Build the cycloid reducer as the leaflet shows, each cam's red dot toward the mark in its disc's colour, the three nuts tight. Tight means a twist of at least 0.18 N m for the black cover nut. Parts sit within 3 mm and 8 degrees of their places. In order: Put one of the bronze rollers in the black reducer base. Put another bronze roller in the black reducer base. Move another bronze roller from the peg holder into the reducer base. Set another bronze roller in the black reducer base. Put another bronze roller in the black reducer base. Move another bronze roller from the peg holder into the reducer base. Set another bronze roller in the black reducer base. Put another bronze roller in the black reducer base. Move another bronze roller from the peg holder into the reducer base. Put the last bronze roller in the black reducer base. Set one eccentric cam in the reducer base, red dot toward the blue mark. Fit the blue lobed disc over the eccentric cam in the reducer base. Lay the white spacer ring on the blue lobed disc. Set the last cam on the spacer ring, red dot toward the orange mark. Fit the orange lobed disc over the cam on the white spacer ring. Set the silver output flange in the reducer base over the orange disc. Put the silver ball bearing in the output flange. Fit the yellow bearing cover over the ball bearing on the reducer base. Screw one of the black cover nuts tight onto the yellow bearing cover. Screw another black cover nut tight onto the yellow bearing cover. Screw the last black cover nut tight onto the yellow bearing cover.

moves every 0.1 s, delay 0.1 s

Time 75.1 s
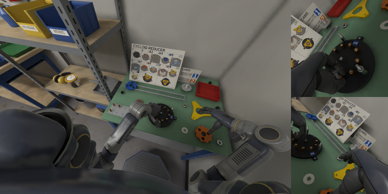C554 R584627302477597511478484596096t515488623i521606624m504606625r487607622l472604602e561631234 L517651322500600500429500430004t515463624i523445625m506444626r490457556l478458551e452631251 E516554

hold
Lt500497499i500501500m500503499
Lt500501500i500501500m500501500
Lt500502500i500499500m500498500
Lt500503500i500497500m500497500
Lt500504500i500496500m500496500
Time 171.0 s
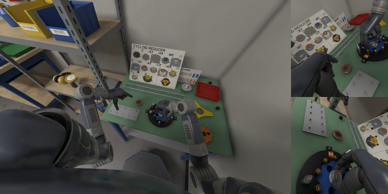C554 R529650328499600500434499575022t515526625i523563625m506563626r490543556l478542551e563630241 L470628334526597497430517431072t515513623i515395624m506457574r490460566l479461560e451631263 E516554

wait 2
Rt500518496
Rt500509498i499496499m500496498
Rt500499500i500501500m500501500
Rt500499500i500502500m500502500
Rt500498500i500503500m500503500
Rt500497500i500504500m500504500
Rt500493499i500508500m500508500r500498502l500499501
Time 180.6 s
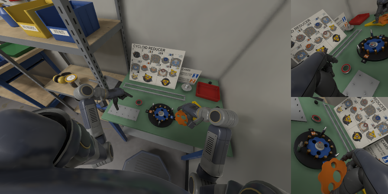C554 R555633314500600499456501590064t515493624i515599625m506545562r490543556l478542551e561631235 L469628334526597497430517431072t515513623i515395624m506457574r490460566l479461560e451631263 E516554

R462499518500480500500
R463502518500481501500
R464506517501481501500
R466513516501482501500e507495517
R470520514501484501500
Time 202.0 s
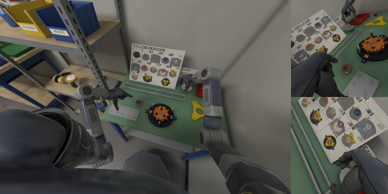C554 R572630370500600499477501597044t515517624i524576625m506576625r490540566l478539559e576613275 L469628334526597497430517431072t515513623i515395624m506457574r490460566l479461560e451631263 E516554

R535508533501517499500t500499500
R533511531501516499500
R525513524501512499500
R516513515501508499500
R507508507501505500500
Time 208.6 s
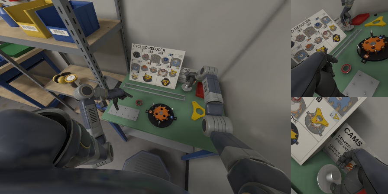C554 R589641387500600500507500600046t515516624i524578626m506578626r490540566l478539559e577602285 L469628334526597497430517431072t515513623i515395624m506457574r490460566l479461560e451631263 E516554

R500510499500500501500
R500506499
hold
hold
R500499498t500505500i500495500m500495500
hold
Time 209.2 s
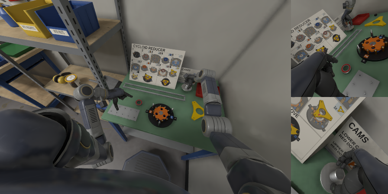C554 R589646387499600500506500600046t515516624i524578626m506578626r490540566l478539559e577602285 L469628334526597497430517431072t515513623i515395624m506457574r490460566l479461560e451631263 E516554

Rt500505500i500494500m500495500
Rt500504500i500494500m500495500
Rt500504500i500494500m500495500
Rt500504500i500494500m500494500
Rt500504500i500494500m500494500
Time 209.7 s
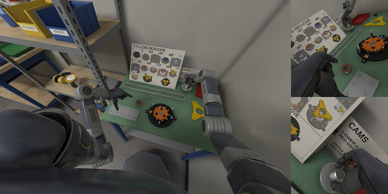C554 R589646387499600500507500600029t515524625i524567626m506568626r490540566l478539559e577602285 L469628334526597497430517431072t515513623i515395624m506457574r490460566l479461560e451631263 E516554

Rt500505500i500494500m500499500
Rt500505499i499497499m500497499
Rt501515496i499493498m500492497r500500498l501501498
Rt502521493i498490496m500489495r500500497
Rm499490496r500500497l501501497
R500498499t502520494i498489497m499489496r500500497
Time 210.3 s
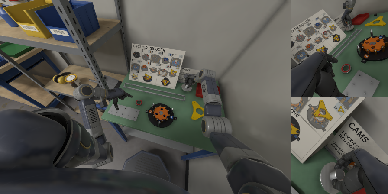C554 R589646387499600500507500600022t515527624i524564625m507565625r490540563l479540557e577602285 L469628334526597497430517431072t515513623i515395624m506457574r490460566l479461560e451631263 E516554

R500494499r500500497l500500498
R499489499r500500497l500500498
R497481497
R494473492500499500500r500501497l500501498
R486468484500496500500t502523493i498488496m500488496l500501498
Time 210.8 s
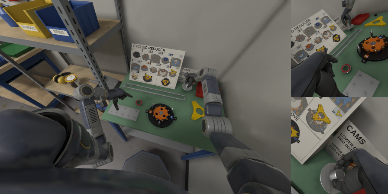C554 R588640386499600500506500600022t515527624i524563626m506565625r490540560l479540554e577603284 L469628334526597497430517431072t515513623i515395624m506457574r490460566l479461560e451631263 E516554

R478467476500495500500t502526491i498487495m500487495r500501498l500501498
R472471471500494500500t502529490i498485495m500486494r500501498l500501498
R469476468500493500500
R467482465499492500500i498486495r499501499e497514486
R466486464499492500500r499502499e497514486
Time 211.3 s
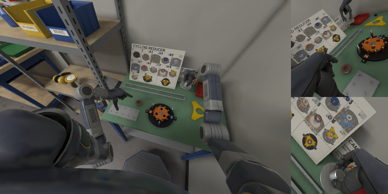C554 R577626374500600501497499600021t514527624i524563625m507565626r490542556l478542551e575609279 L469628334526597497430517431072t515513623i515395624m506457574r490460566l479461560e451631263 E516554

R466489464499492501500
R465491464499491501500
R465493464499491500500
R464496463499492500500
R464500463499492500500t504529489
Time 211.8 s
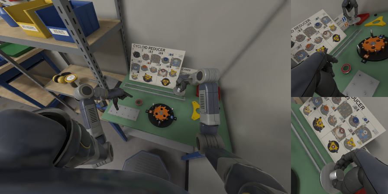C554 R556620353500600500480500598021t514527624i524562625m507565626r490543556l478542551e571619268 L469628334526597497430517431072t515513623i515395624m506457574r490460566l479461560e451631263 E516554

R465503463499491501500
R465506463499491501500
R466511464500492500500
R469518467500493500500
R473524471499494500500
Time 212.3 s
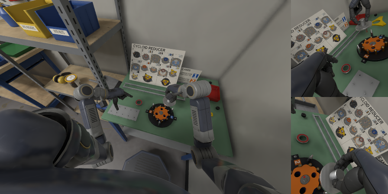C554 R537624334500600500466500594021t514527624i524563625m507565626r490543556l478542551e565626255 L469628334526597497430517431072t515513623i515395624m506457574r490460566l479461560e451631263 E516554

R481526480500495500500
R490524489500497500500
R497514495t505528489m499485493
hold
hold
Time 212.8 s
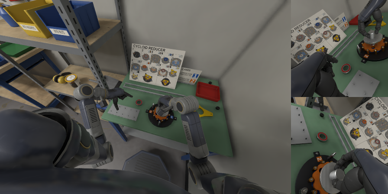C554 R530636327500600500460500592021t515527624i525563625m507565625r490543556l478542551e562630245 L470628334526597497430517431072t515513623i515395624m506457574r490460566l479461560e451631263 E516554

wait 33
Rt503528490m499486494
hold
hold
hold
hold
hold
hold
hold
hold
hold
hold
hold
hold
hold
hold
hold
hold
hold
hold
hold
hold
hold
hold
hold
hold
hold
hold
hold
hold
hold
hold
Rt502528490
hold
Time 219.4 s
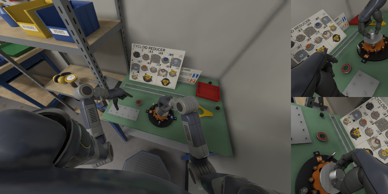C554 R530636327500600500460500592021t516527624i525563625m507564625r490543556l478542551e563630245 L469628334526597497430517431072t515513623i515395624m506457574r490460566l479461560e451631263 E516554

hold
hold
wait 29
Rt504528490i497485494
hold
hold
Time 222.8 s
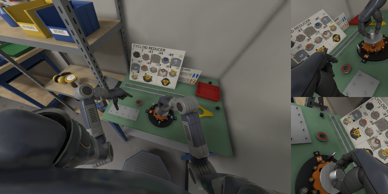C554 R530636327500600500460500592021t515527624i524562625m507564625r490543556l478542551e563630245 L469628334526597497430517431072t515513623i515395624m506457574r490460566l479461560e451631263 E516554

hold
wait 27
R500499500500512500500
R500499500500523500500
R499499500501526500500
R500498500501525500500
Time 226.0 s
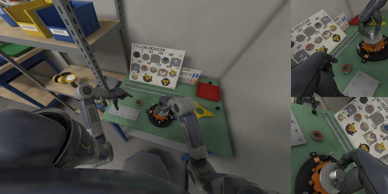C554 R530636327500600499481501598021t515527624i524563625m507564625r490543556l478542551e561630245 L469628334526597497430517431072t515513623i515395624m506457574r490460566l479461560e451631263 E516554

R500498499501516500500
hold
hold
R501499499
hold
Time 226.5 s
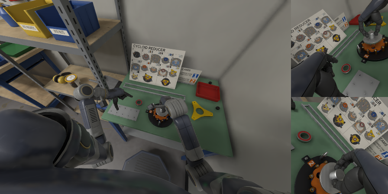C554 R530636327500600500500500600021t515527624i524563625m507564625r490543556l478542551e561630245 L470628334526597497430517431072t515513623i515395624m506457574r490460566l479461560e451631263 E516554

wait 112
R500501499
R500503499499500500500
R500505499
R500505499
R500504499
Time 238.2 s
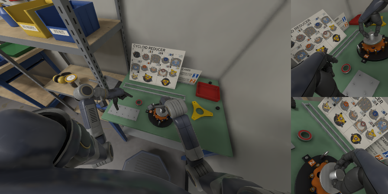C554 R530638327500600499500501600021t515527624i524563625m507564625r490543556l478542551e560630244 L470628334526597497430517431072t515513623i515395624m506457574r490460566l479461560e451631263 E516554

R500502499
hold
hold
hold
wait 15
R501503499
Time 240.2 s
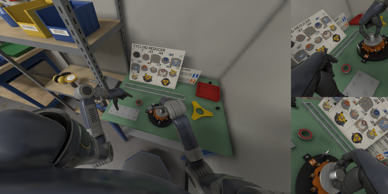C554 R530639327500600499500501600021t515527624i524563625m507564625r490543556l478542551e560630244 L470628334526597497430517431072t515513623i515395624m506457574r490460566l479461560e451631263 E516554

R501507499
R500508498
R500507499
R500504499
hold
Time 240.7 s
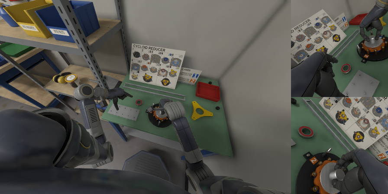C554 R530643327500600500500500600021t515527624i524563625m507564625r490543556l478542551e560631241 L470628334526597497430517431072t515513623i515395624m506457574r490460566l479461560e451631263 E516554

hold
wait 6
Rt502528490i497486495
hold
hold
hold
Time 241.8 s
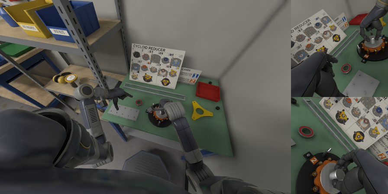C554 R530643327500600500500500600021t515527624i524563625m506565625r490543556l478542551e560631241 L470628334526597497430517431072t515513623i515395624m506457574r490460566l479461560e451631263 E516554

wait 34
Rt504528490m499485493
hold
hold
hold
hold
hold
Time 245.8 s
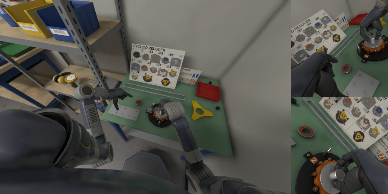C554 R530643327500600500500500600021t515527624i524563625m506564625r490543556l478542551e560631241 L470628334526597497430517431072t515513623i515395624m506457574r490460566l479461560e451631263 E516554

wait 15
Rt502528490
hold
hold
hold
hold
hold
hold
hold
hold
hold
hold
hold
hold
hold
hold
Li501500500m500500503
Li504500500m499496520
Li506499500m499481540
